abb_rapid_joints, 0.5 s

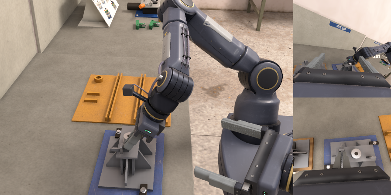R joints -9 56 56 103 -88 78 -82, 448 74 119, 51 -1 -86, 0 -100 1, 5. L joints 38 -32 -32 134 61 84 72, 261 310 323, 88 -47 -7, -44 -86 26, 110. Torso joints 506. Base. Camera 356 801 736, 5 -84 -54, -100 -7 2
T_ROB_R: MoveAbsJ [-8.8,55.9,56.1,103.1,-88.3,77.7,-82.1], vmax, fine, tool0;
T_ROB_R: g_MoveTo 4.7;
T_ROB_L: MoveAbsJ [38.4,-31.8,-31.5,134.2,61.4,83.5,72.4], vmax, fine, tool0;
T_ROB_L: g_MoveTo 110.0;
Set_torso [505.9];
Set_base [0.0,0.0,0.0];

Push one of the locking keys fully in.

T_ROB_R: MoveAbsJ [-8.8,56.0,56.0,102.8,-88.4,77.5,-82.4], vmax, fine, tool0;
T_ROB_R: g_MoveTo 15.7;
Set_base [0.1,0.1,0.0];
